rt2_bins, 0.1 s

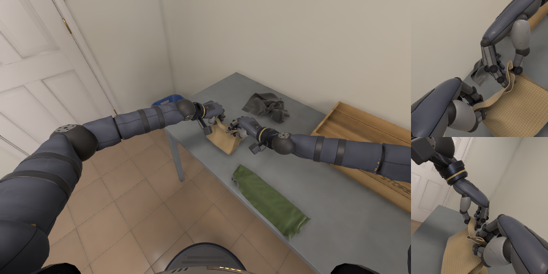R 582 -115 104, 34 43 -83, 78 36 51, 0, tips 17 45 122, 22 59 126, 4 55 124, -13 52 122, -27 53 109. L 647 -52 103, 30 -16 -94, -52 80 -30, 0, tips 17 -43 122, 21 -58 125, 4 -58 125, -12 -54 122, -27 -55 109. Base. Head 0 50. Camera 127 0 615, 64 0 -77, 0 -100 0

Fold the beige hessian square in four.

0 134 122 120 130 133 132 255 128 128 128 128 128 128 128 128 128 128 128 128 128 128 128 135 122 120 141 133 130 255 128 128 128 128 128 128 128 128 128 128 128 128 128 128 128 128 128 128 128 128
